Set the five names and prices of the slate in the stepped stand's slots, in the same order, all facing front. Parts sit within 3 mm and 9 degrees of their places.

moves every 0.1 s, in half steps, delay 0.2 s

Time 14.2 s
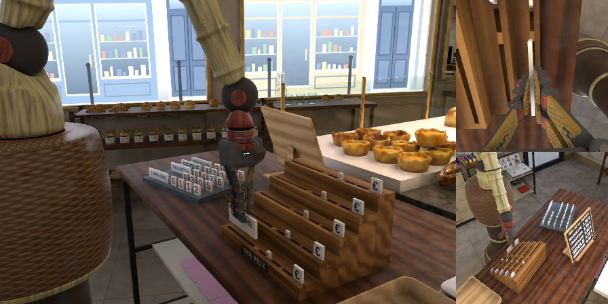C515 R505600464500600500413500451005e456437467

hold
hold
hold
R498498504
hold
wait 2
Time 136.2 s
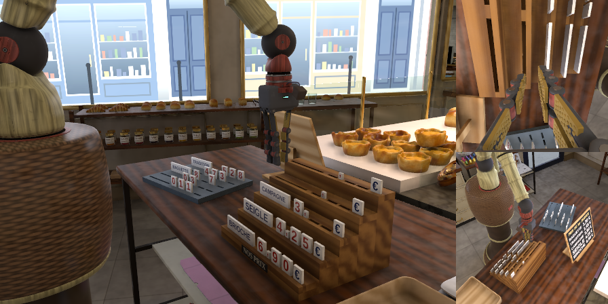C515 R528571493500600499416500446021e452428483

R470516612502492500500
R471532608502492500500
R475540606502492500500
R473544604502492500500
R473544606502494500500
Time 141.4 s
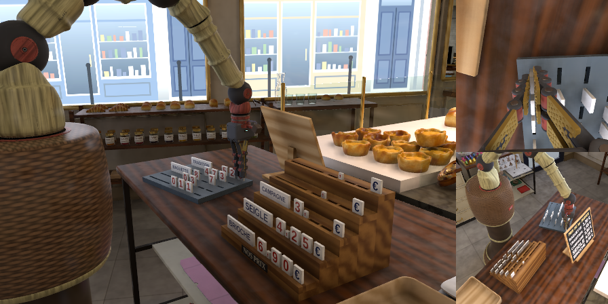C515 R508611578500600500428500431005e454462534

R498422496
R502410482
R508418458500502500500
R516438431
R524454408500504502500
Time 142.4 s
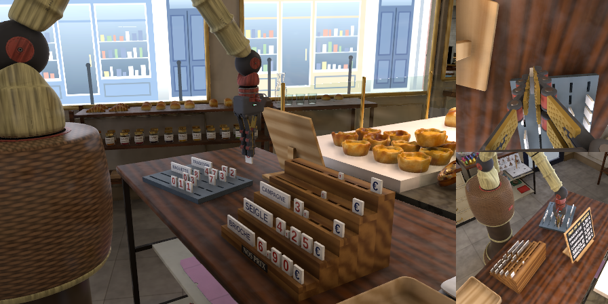C515 R514585553500600501425501434005e451440516

R529462390498506500500
R527462390498506500500
R529462390498506500500
R527464390498506500500
R528468388498508500500
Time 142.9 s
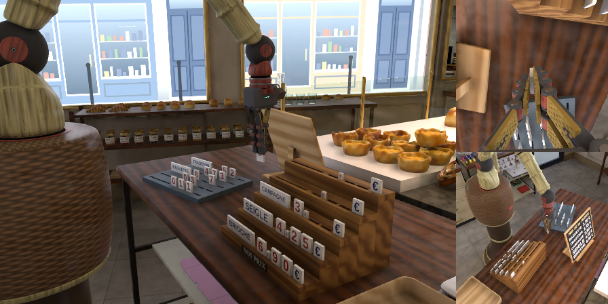C515 R522576525500600501422501438005e452432500

R528476388498508500500
R530486386498508500500
R530496386498506500500
R530500386498506498500
R528504388498508498500
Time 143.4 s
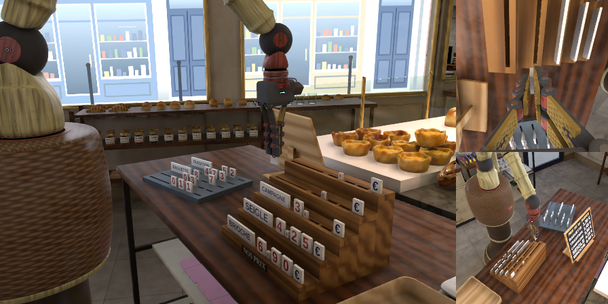C515 R530570494500600501417500444005e454429483

R526506388498508500500
R526506388498506500500
R528504388498506500500
R528506388498506498500
R528508388498506498500
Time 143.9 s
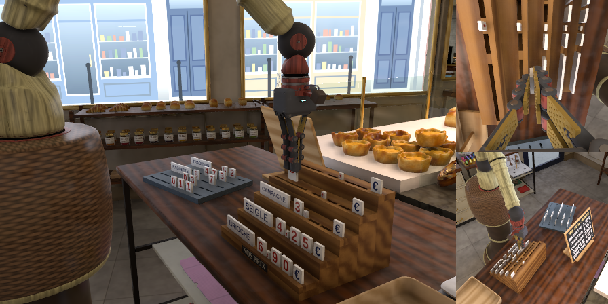C515 R537572468500600501415500448005e458432471

R522522402
R516540427
R510550457498502500500
R503544484
R498528498
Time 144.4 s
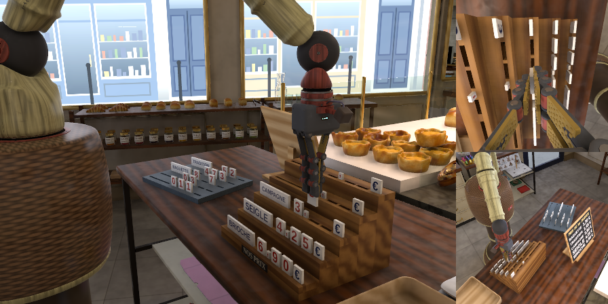C515 R544581444499600501413500451005e465442457

hold
hold
hold
R498498500
hold
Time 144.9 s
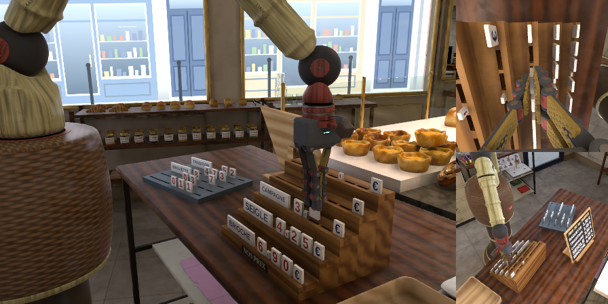C515 R544585443500600500412500452005e467444457

R498502502
R496504502
R496506502
R496506500
R496508500
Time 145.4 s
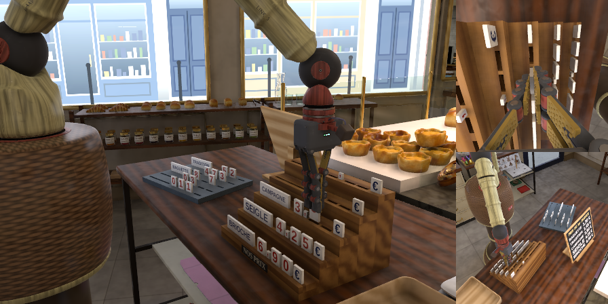C515 R544586443500600500412500452005e467445457

R496510500
R496508502
R498508500
R498508500
R498508500
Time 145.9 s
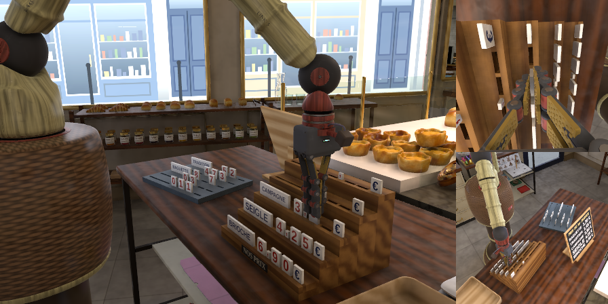C515 R544589443500600500412500452005e468447456

hold
hold
R498498500500500498515
hold
hold
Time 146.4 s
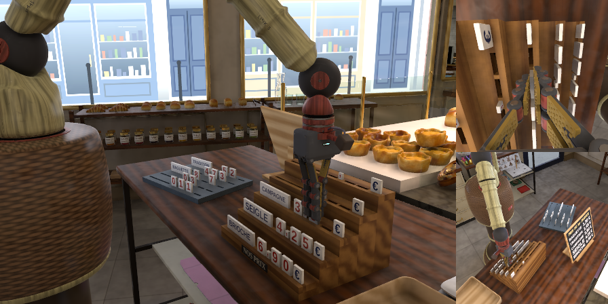C515 R544590443500600500412500452005e469448456

hold
R496496502
hold
R496492502
R498480500
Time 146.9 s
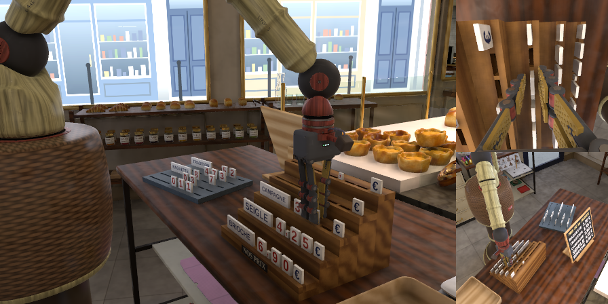C515 R544591443500600500412501452021e468448456

R496466502
R494444505
R485434515
R471444536500498500500
R449472562500496502500
